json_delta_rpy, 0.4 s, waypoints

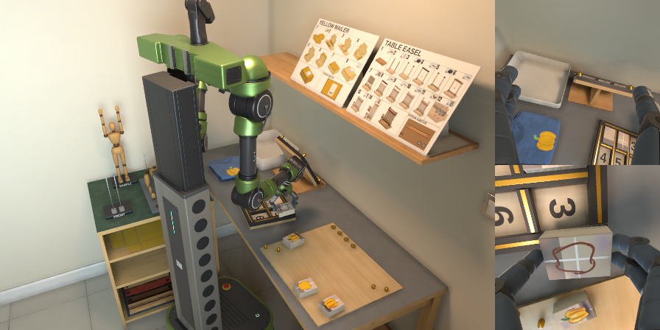R 353 -119 96, 16 6 -99, 90 -42 12, 76, tips 0 -48 145, 12 46 146, -12 46 147. L 475 323 516, 81 -18 -55, -14 -98 11, 126, tips 0 75 145, 12 -74 147, -12 -74 147. Base. Camera -790 -1274 1268, 54 67 -50, 77 -64 -3

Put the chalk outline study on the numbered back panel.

{"right": {"position": {"x": 14.5, "y": 55.9, "z": -21.1}, "rotation": {"roll": 0.6, "pitch": 8.2, "yaw": 1.4}, "grip": 0.59, "thumb": {"thumb_x": 0.0, "thumb_y": 1.7, "thumb_z": -0.2}, "index": {"index_x": 0.0, "index_y": -0.8, "index_z": -0.1}, "middle": {"middle_x": 0.0, "middle_y": -1.6, "middle_z": 0.1}}, "left": {"position": {"x": 0.0, "y": 0.5, "z": -0.1}, "rotation": {"roll": 0.0, "pitch": -0.1, "yaw": 0.0}}, "base": {"forward": 0.1, "left": 0.0, "turn_left": 0.0}}
